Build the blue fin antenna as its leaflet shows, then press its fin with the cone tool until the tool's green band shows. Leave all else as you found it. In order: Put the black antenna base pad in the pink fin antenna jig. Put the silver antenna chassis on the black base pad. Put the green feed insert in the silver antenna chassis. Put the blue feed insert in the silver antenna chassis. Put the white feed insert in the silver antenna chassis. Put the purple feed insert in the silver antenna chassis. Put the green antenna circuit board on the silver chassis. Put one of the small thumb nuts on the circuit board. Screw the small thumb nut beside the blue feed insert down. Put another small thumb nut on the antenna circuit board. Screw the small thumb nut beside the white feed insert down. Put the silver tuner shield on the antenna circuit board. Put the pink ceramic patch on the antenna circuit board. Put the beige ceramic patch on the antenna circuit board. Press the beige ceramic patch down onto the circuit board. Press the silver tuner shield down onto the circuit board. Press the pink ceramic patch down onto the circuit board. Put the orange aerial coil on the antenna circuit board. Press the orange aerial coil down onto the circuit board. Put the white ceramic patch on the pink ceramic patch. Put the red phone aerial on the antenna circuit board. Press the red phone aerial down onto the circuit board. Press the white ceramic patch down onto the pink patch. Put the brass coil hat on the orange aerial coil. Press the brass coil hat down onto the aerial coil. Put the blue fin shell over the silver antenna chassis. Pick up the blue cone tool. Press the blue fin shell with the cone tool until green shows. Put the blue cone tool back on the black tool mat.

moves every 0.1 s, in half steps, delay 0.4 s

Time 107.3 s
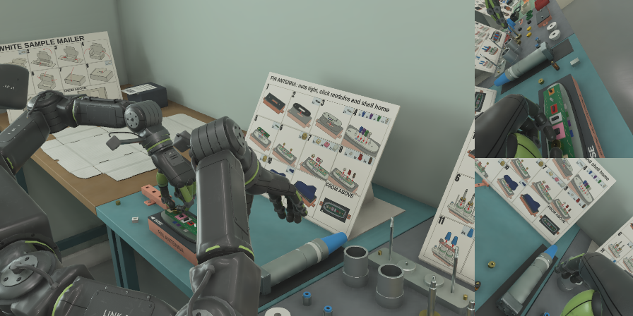C524 R503623457501600501569499573096t515488623i521606624m504606625r487607622l472604602e486609369 L457647520497600499437499578003t518467607i518442608m506455563r490458556l478458551e381608574

L495498496499606498500e582500446
L495498496500606500500
L493500498500606500500e568466438
L493500498500602500500e552442440
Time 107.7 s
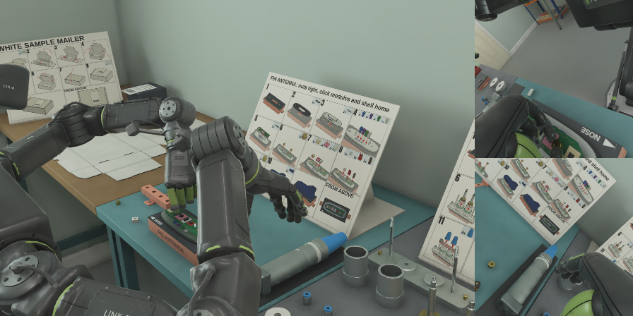C524 R503623457501600501569499573096t515488623i521606624m504606625r487607622l472604602e486609369 L457647519498600498509502600003t518467607i518442608m506455563r490458556l478458551e398614567

L494500499500594500500e537416439
L494498502500566500500e522426452
L496498501503530500500
hold
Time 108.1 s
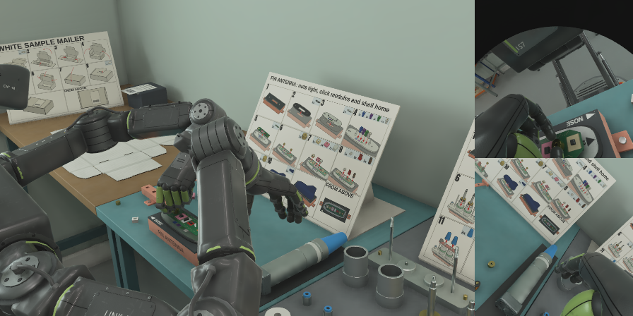C524 R503623457501600501569499573096t515488623i521606624m504606625r487607622l472604602e486609369 L457647518498600497576503565003t519467607i518442608m506455563r490458556l478458551e412607555

Lt498493497
Lt498494497i501506496
L497500502t499497499i500503499
L496502501500498500500t501500500i500499500
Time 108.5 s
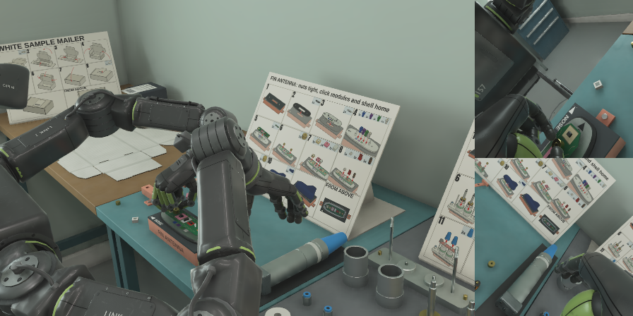C524 R503623457501600501569499573096t515488623i521606624m504606625r487607622l472604602e486609369 L456647518497600498595503531003t519467607i518442608m506455563r490458556l478458551e414598549

L497502500500478500500t501503500i500498500
L498502501501450502500t501505501i499496500e483500520
L498500501503424500500
L500498500503406500500t500502500i499496500m500500501e450492546
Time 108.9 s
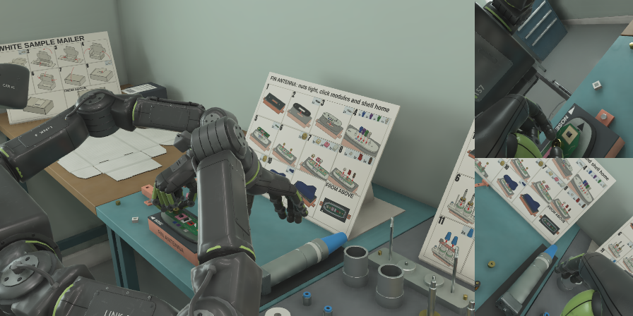C524 R503623457501600501569499573096t515488623i521606624m504606625r487607622l472604602e486609369 L456647518497600499595503531003t518467607i518442608m506455563r490458556l478458551e414598549

L501498502503396500500t499499499i500498500m500501505r500502503l500501501
L500496503503394500500m500500506r500502506l501502505e430520563
L500496503503396500500m500500506r500502505l500502504
L501498504502394499500t499499500m500500506l501501506
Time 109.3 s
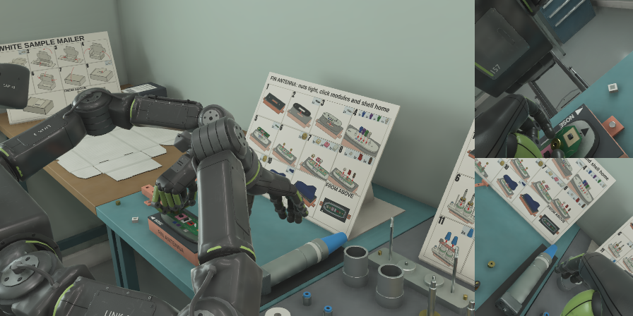C524 R503623457501600501569499573096t515488623i521606624m504606625r487607622l472604602e486609369 L456648518498600499574503568010t519471607i518438608m506455563r490458556l478458551e407597556

L500496503502394499500m500501505r500500502e413470536
L497496502503396500500r500500502l501501504
L498496504503398500500r500500502l500500502e428440506
L498498504502402499500m500500501r500500502
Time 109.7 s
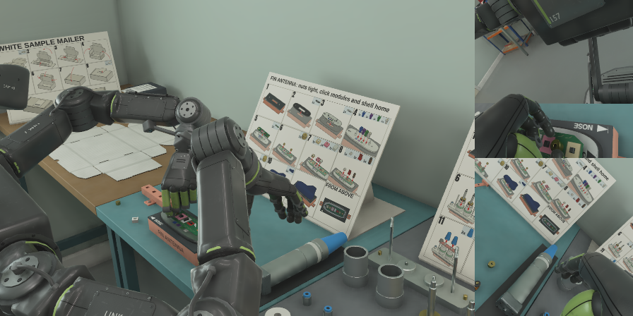C524 R503623457501600501569499573096t515488623i521606624m504606625r487607622l472604602e486609369 L457648519497600500505501600009t518470606i518437608m506456569r490460561l478460555e391599568

L497496502502406499500r500500502l500500501e456404463
L496496501502416499500
L497498500503422500500r500500502e495376408
L496500501503428500500
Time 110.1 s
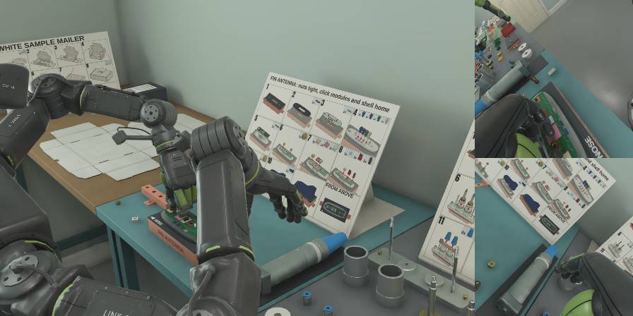C524 R503623457501600501569499573096t515488623i521606624m504606625r487607622l472604602e486609369 L457648520496600499434498575008t518470606i518437608m506457573r490460564l479461559e376586569

L497498502503434500500
L497498502501438502500e521418366
L496498505501436502500e523448392
L496498505503430500500e521474427
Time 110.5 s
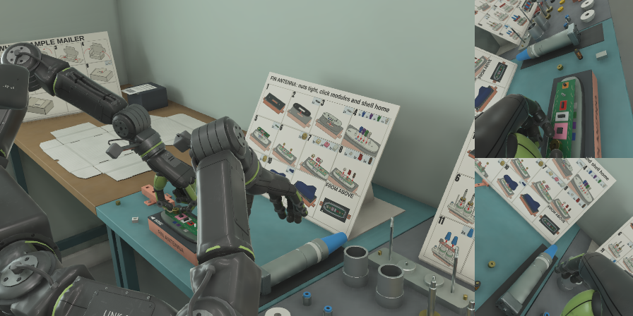C524 R503623457501600501569499573096t515488623i521606624m504606625r487607622l472604602e486609369 L457648520497600499403498524008t518470606i518437608m506457574r490460566l479461560e374561551

L497498502503424500500e526492461
L498498501503416500500e535508484
L498498501503404500500e551522502
L497500500503398500500e567536513
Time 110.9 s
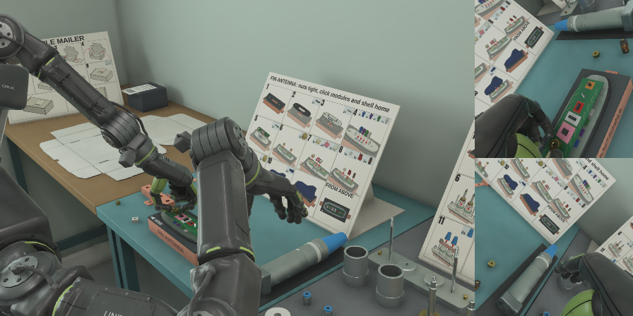C524 R503623457501600501569499573096t515488623i521606624m504606625r487607622l472604602e486609369 L457648520497600498403497477008t518469606i518437608m506457574r490460566l479461560e379549528

L496500498503396500500e576548519
L496500498501396502500e580562526
L496500498502394503500e582572527
L495500496502394503500e574562506
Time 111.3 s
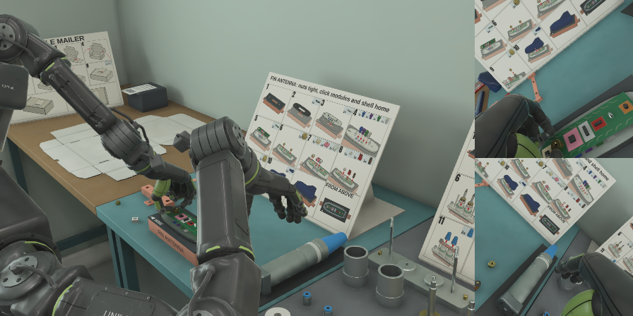C524 R503623457501600501569499573096t515488623i521606624m504606625r487607622l472604602e486609369 L456647520498600499437497422008t518469606i518437608m506457574r490460566l479461560e388553528

L495500496502394503500e562558500
L496500495501400502500e554564513
L498502497501408502500e543562521
L497500500501432502500
